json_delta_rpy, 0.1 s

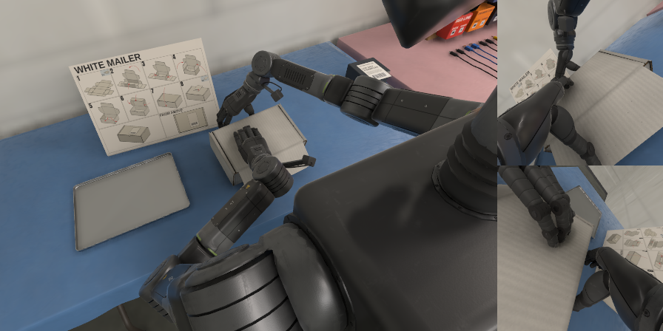R 614 8 828, 12 0 -99, 0 100 0, 90, tips 15 -6 124, 21 99 125, 4 99 125, -12 100 122, -27 100 105. L 453 18 832, 41 -6 -91, -90 12 -42, 96, tips 18 38 104, 21 -129 107, 4 -131 108, -13 -131 104, -30 -124 84. Base. Camera -39 228 1454, 59 -22 -77, -41 -91 -6

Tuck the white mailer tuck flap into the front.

{"left": {"position": {"x": -3.5, "y": -0.1, "z": 0.5}, "rotation": {"roll": 0.2, "pitch": 1.0, "yaw": 0.0}}}
